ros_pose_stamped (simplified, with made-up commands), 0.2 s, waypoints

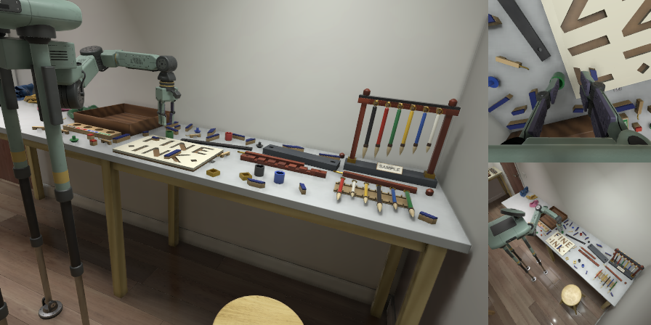R 603 -127 902, 0 0 -100, -99 15 0, 37. Base. Camera -377 -1112 1243, 81 46 -36, 52 -85 8
pose: {position: {x: 0.6029, y: -0.1269, z: 0.9022}, orientation: {x: -0.651, y: 0.759, z: 0.002, w: 0.001}}
gripper: {position: 0.0373}
base: {forward: 0.0000, left: 0.0000, turn_left: 0.000}

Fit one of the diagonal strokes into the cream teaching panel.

pose: {position: {x: 0.6442, y: -0.1367, z: 0.9022}, orientation: {x: -0.582, y: 0.813, z: 0.002, w: 0.001}}
gripper: {position: 0.0377}
base: {forward: -0.0005, left: 0.0002, turn_left: 0.000}
